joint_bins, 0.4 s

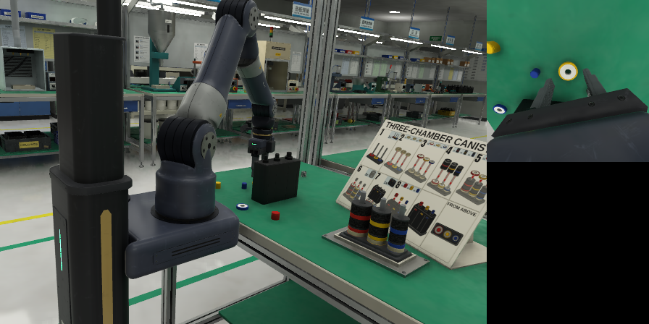R joints -23 40 92 0 48 91, 466 175 46, 0 0 -100, 93 38 0, 59. Torso joints 464. Base. Camera -428 -757 413, 64 73 -25, 76 -64 7

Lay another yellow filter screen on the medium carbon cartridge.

128 140 130 128 114 128 138 128 128 128 128
